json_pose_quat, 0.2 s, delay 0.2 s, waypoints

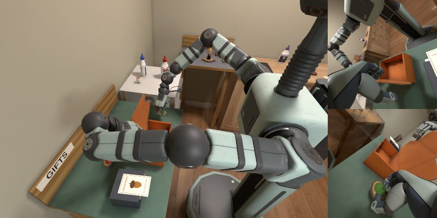R 501 -191 57, 0 0 -100, 23 97 0, 15, tips 14 20 91, 14 58 91, 5 37 58, -9 34 51. L 557 141 208, 20 -17 -96, 69 72 2, 57, tips 13 -5 105, 18 -74 105, 4 -74 105, -10 -75 102. Base. Camera 355 496 714, 14 -73 -67, -98 -20 1
{"right": {"position": [0.501, -0.191, 0.057], "rotation": [0.002, -0.116, -0.993, -0.001], "gripper": 0.015, "thumb": [0.014, 0.020, 0.091], "index": [0.014, 0.058, 0.091], "middle": [0.005, 0.037, 0.058], "ring": [-0.009, 0.034, 0.051]}, "left": {"position": [0.557, 0.141, 0.208], "rotation": [0.127, 0.370, 0.919, -0.039], "gripper": 0.057, "thumb": [0.013, -0.005, 0.105], "index": [0.018, -0.074, 0.105], "middle": [0.004, -0.074, 0.105], "ring": [-0.010, -0.075, 0.102]}, "base": [0.000, 0.000, 0.000]}

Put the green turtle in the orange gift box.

{"right": {"position": [0.493, -0.125, 0.101], "rotation": [0.002, -0.155, -0.988, -0.002], "gripper": 0.014, "thumb": [0.014, 0.021, 0.090], "index": [0.014, 0.056, 0.090], "middle": [0.005, 0.037, 0.059], "ring": [-0.009, 0.034, 0.053]}, "left": {"position": [0.558, 0.142, 0.207], "rotation": [0.126, 0.369, 0.920, -0.038], "thumb": [0.013, -0.004, 0.104], "index": [0.018, -0.075, 0.105], "middle": [0.003, -0.075, 0.105]}}
